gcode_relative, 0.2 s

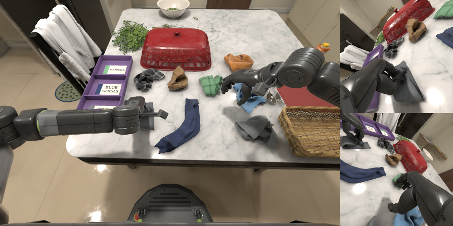R 464 -232 132, 0 0 -100, 82 57 0, 57, tips 15 11 124, 21 82 125, 4 83 125, -13 83 122, -27 85 109. L 449 114 30, 14 1 -99, -99 -9 -14, 5, tips 16 -41 121, 21 -61 124, 4 -62 124, -13 -62 122, -27 -64 109. Base. Head 0 52. Camera 107 -1 561, 55 0 -84, 0 -100 0

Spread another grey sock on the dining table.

T1 G91 G1 X0.0 Y0.0 Z0.0 A0.0 B0.0 C0.0 S56.1
T2 G91 G1 X-1.3 Y-0.2 Z0.2 A0.1 B-1.3 C0.0 S0.0
T2 M100 (thumb) 0.9 -4.8 -2.3
T2 M100 (index) 0.3 4.3 -1.2
T2 M100 (middle) 0.0 1.9 -0.5
T2 M100 (ring) 0.0 1.1 0.0
T2 M100 (little) -0.1 1.3 0.1
